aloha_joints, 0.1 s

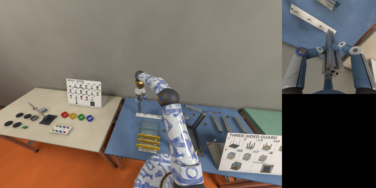R joints -14 55 26 55 -22 74 -54, 611 268 240, 0 1 -100, -1 100 1, 18, tips 0 -12 141, 19 6 144, -18 6 144. Torso joints 583. Base. Camera 24 165 854, 73 12 -67, 16 -99 0
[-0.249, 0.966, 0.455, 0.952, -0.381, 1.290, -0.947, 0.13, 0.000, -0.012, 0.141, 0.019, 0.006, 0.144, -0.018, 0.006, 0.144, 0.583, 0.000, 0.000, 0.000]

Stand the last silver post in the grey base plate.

[-0.170, 0.837, 0.472, 1.113, -0.356, 1.265, -0.967, 0.02, 0.000, -0.001, 0.135, -0.011, -0.001, 0.127, 0.011, -0.003, 0.126, 0.583, 0.000, 0.000, 0.000]
